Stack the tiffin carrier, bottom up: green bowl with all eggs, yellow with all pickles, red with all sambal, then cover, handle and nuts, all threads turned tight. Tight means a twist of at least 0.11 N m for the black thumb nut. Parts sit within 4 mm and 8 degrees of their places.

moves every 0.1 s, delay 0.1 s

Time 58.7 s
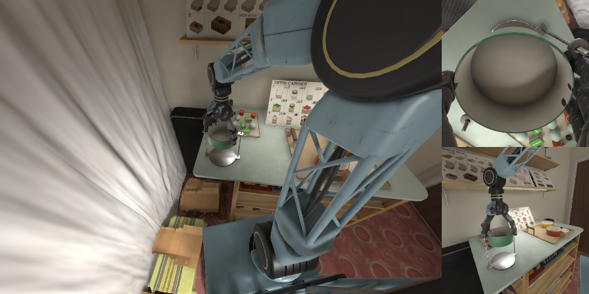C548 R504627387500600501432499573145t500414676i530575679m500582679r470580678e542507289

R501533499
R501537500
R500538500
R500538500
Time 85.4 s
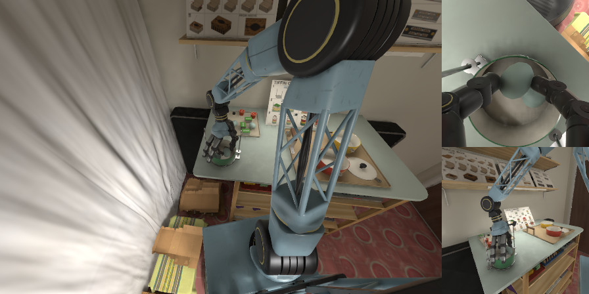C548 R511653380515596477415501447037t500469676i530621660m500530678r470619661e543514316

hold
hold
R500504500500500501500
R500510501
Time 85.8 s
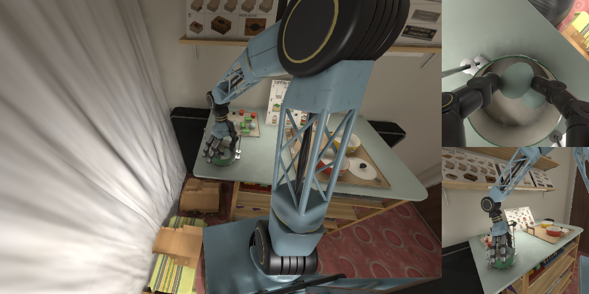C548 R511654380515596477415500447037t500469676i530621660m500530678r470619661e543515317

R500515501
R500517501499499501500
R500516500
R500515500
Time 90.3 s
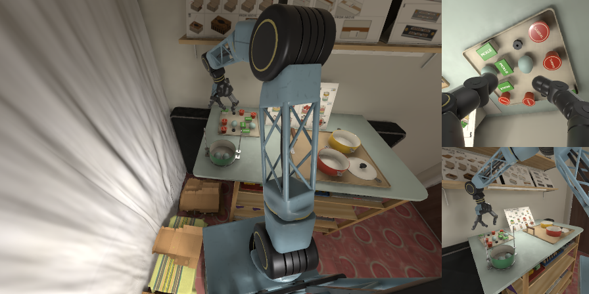C548 R516631444529595510425516564044t500465676i530623659m500532678r470624657e534525336

R520540527512516500500
R519542524512515501500
R517543520511514501500
R514542516509512500500e495513517
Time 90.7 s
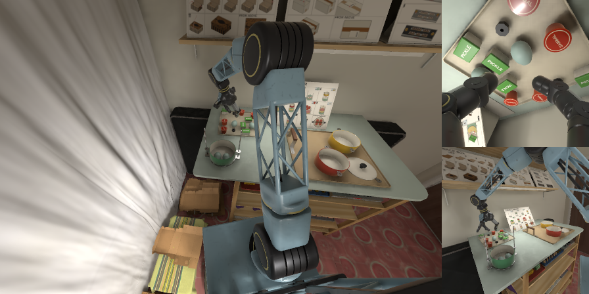C548 R523645454532593517439506579044t500465676i530623659m500532678r470624657e532530342

R509532509506507500500
R505521504504503500500
R501510500
R500504499
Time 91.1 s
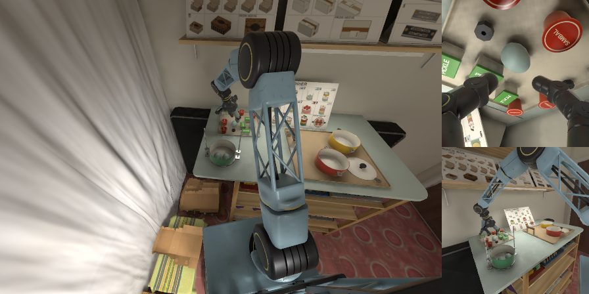C548 R526657458534592520448500585044t500465676i530623659m500532678r470624657e530534348

hold
hold
R500505500500500501500t500498500m500502500
R500511501t500497500m500503500
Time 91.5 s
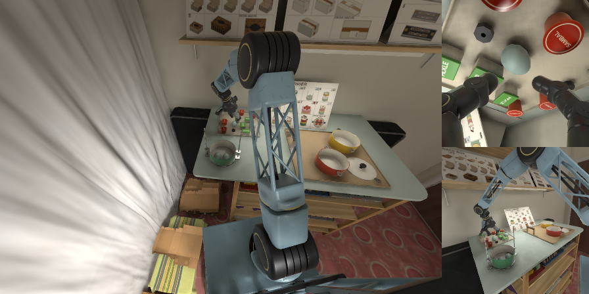C548 R526658458533592521447500585044t500465676i530623659m500533678r470624657e530535348

R501516501
R501516500
R500515500
R500512500
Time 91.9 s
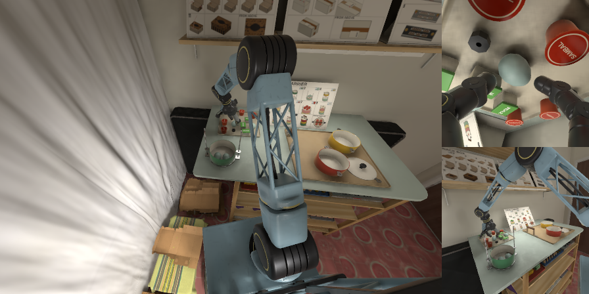C548 R527665458533592521448500585049t500463676i530623659m500535678r470624657e529537351

R500508500
hold
hold
hold
Rt500504500m500496500
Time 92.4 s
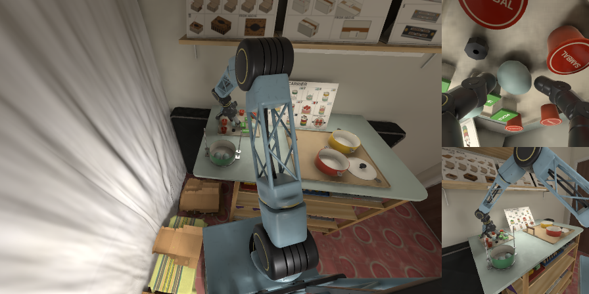C548 R527667458533592521447500585049t500463676i530623659m500535678r470624657e529538351

Rt500507500m500493500
Rt500510500m500490500
Rt500511500m500489500
Rt500501499m500497499
Rt500503498i500500499m500493497r500497503
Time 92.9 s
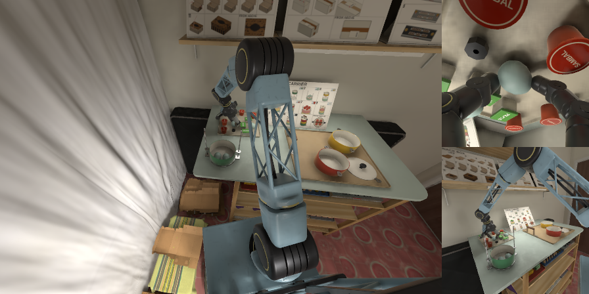C548 R527667458533592521447500585039t500469676i530623659m500530679r470624657e529538351

Rt500505497i500496504m500488495r500493506
Rt500507498i500492506m500487496r500493506
Rt500508498i500492506r500492506
Ri500492506r500492506
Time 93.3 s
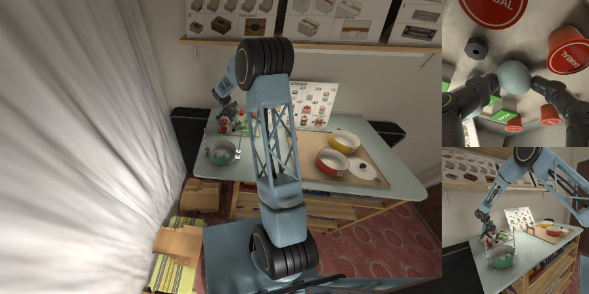C548 R527667458533592521447500585038t500468676i530616664m500529678r470618662e529538351

Ri500492505r500492506
Ri500492505r500492505
Ri500493504r500492505
Ri500505496r500505496
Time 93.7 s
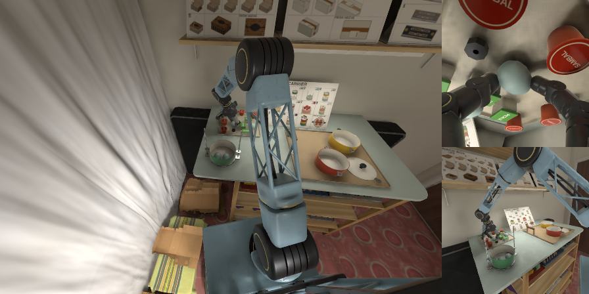C548 R527667458533592521447500585038t500468676i530607671m500529678r470608669e529538351

Ri500505497r500505496
hold
Ri500505496r500505496
Ri500505496r500505496
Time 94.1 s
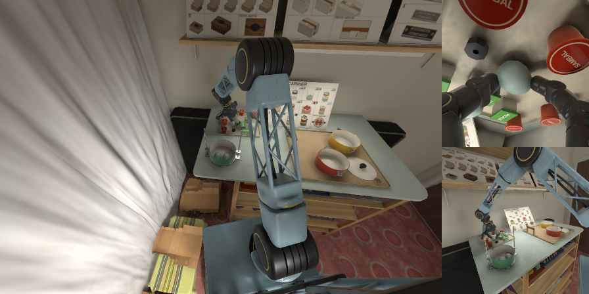C548 R527667458533592521447500585038t500468676i530611668m500529678r470612666e529538351

Ri500505496r500505496
Ri500505496r500505496
hold
hold
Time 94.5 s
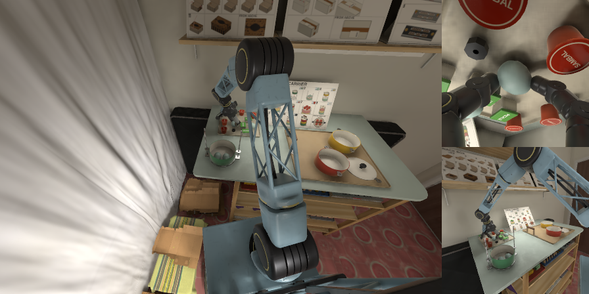C548 R527667458533592521447500585038t500468676i530616664m500529678r470617662e529538351

hold
R499493498
R497486494
R492475484
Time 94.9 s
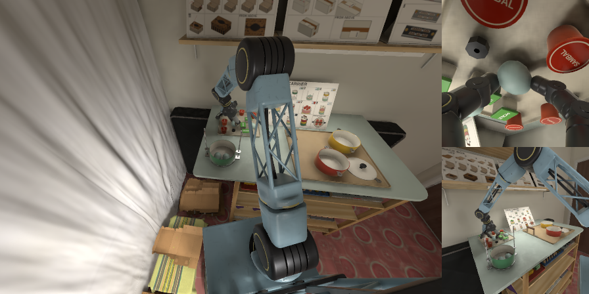C548 R526665457533592521447500585038t500468676i530618662m500529678r470619661e529537351

R487469474500499500500
R482464464
R481465458500498500500
R481466456500497500500
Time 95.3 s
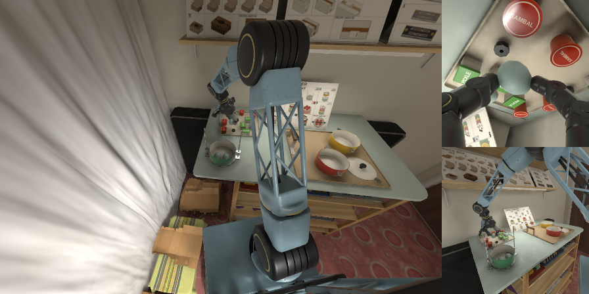C548 R520651444532592522446499584038t500468676i530618662m500529678r470619660e529526335

R483466454499496500500
R487467452499494499500
R491470450499492499500
R494481447499491500500
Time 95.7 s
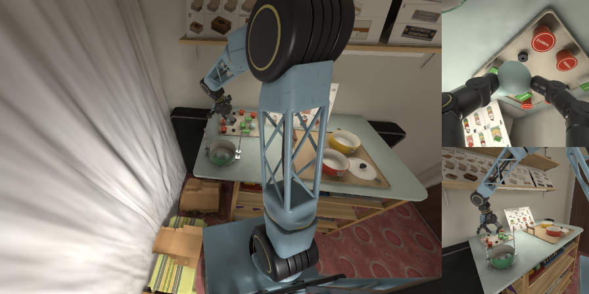C548 R514639427531592525440499580038t500468676i530618662m500529678r470619660e531517321

R497494444499491500500
R499511445498493499500
R498523449499496499500
R498534460499498500500
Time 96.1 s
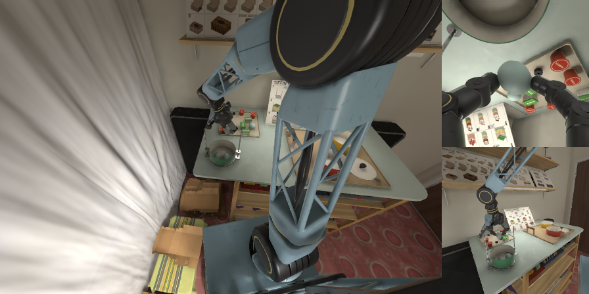C548 R513639404528592528431499572038t500468676i530618662m500529678r470619660e536510301

R499538471499499500500
R499532485
R499522494
R500509499
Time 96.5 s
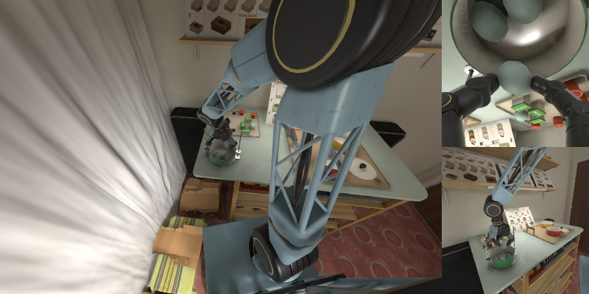C548 R512652394528592528430500571038t500468676i530618662m500529678r470619660e534510300

R501503499
hold
hold
R500504500
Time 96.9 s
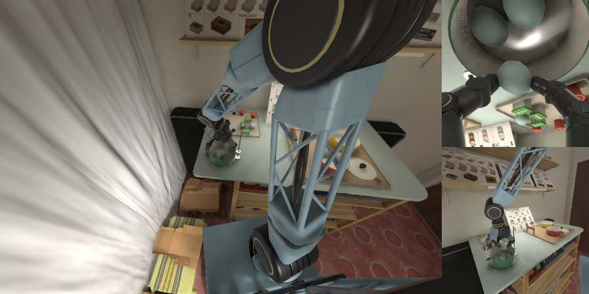C548 R512654394528592528430500571038t500468676i530618662m500529678r470619660e534510302

R500509500
R500514501499499500500
R500517501
R500517500
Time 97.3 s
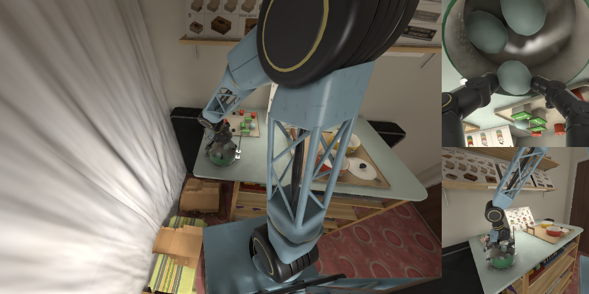C548 R512658394528592527429501571038t500468676i530618662m500529678r470619660e533511304

R500515499
R500511500
R501508500
hold
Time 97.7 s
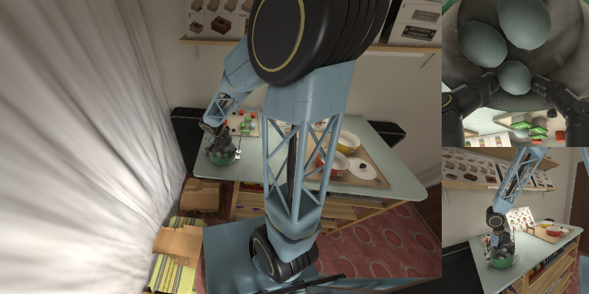C548 R512665394528592527429501571038t500468676i530618662m500529678r470619660e530513309

R500501500
hold
hold
Rt500506499i500503498m500491498
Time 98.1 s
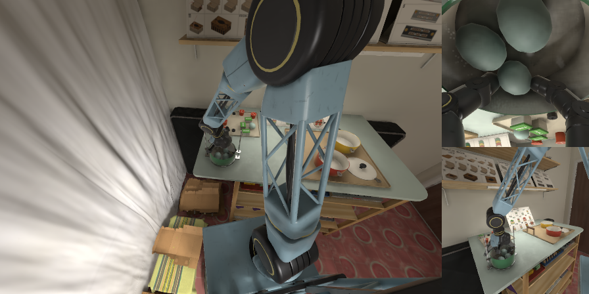C548 R512665394528592527429501571038t500468676i530618662m500529678r470619660e530513310

Rt500502499i500501499m500497499
Rt500499500i500499500m500501500
Ri500498501
Rt500499500m500501500
Rt500499500m500501500
R500499500t500498500m500501500
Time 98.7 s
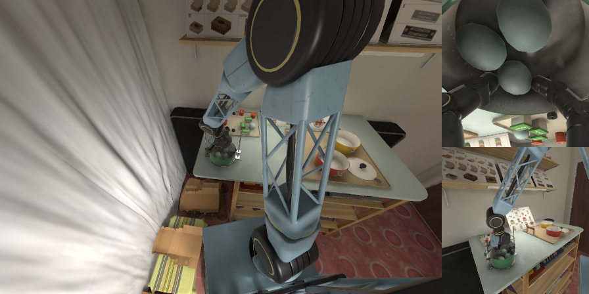C548 R512665394528592527429501571042t500466676i530618662m500531678r470619660e530513310

R501494500
R501488501
R501482501501501501500i500503498m500501500r500502499
R500479502501502502500r500504498
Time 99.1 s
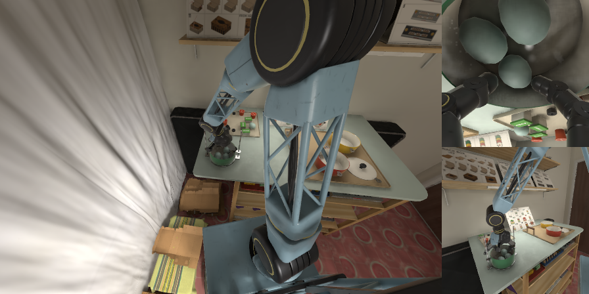C548 R513662394528592527429500571043t500465676i530618662m500532678r470620660e531513308

R501474507501506506500i500505497m500501500
R502472512502511510500r500502498
R503471517502515512500i500503498
R504472519502516513500r500501499
